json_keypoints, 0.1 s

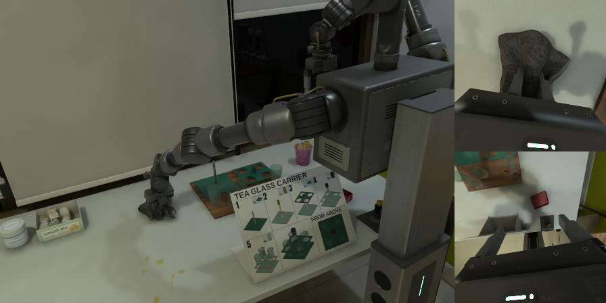R 379 -72 491, 0 0 -100, 0 -100 0, 110. L 676 535 32, 43 1 -90, 3 -100 0, 25. Base. Camera -620 858 913, 79 -41 -44, -49 -87 -7
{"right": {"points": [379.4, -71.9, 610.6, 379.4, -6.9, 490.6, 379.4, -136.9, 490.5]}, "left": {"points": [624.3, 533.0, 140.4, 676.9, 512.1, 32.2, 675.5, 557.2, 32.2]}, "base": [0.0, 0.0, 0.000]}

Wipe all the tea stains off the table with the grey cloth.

{"right": {"points": [380.0, -71.4, 610.3, 380.1, -6.4, 490.3, 380.1, -136.4, 490.4]}, "left": {"points": [611.1, 541.6, 152.0, 662.0, 526.2, 43.0, 660.6, 561.5, 43.1]}, "base": [0.1, 0.0, 0.000]}
